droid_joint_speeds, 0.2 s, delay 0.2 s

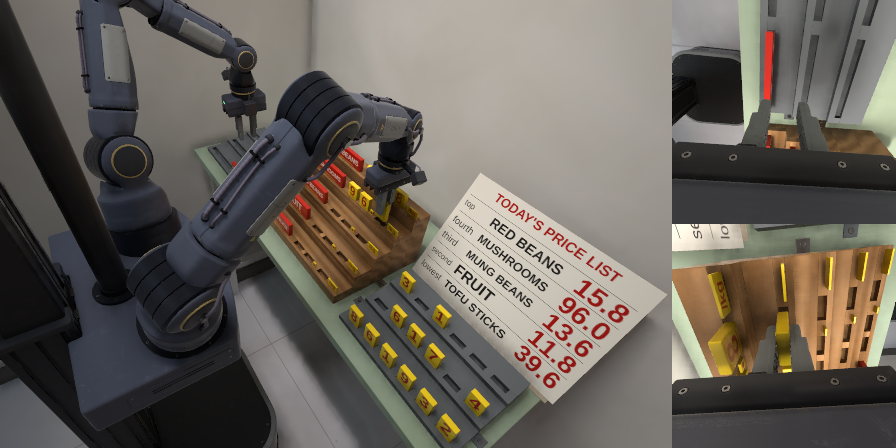R joints -14 44 -2 75 -20 67 -69, 557 -125 150, 0 0 -100, -100 -1 0, 11. L joints 15 15 3 106 -24 58 -89, 409 330 156, 0 0 -100, 100 1 0, 27. Torso joints 541. Base. Camera 26 -630 737, 45 59 -67, 83 -55 8

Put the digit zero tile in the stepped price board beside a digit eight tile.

[0.04, 0.09, -0.01, 0.07, -0.02, -0.17, 0.02, 1.00, 0.00, 0.00, 0.00, 0.00, 0.00, 0.00, 0.00, 0.75, 0.000, 0.000, 0.000, 0.00]
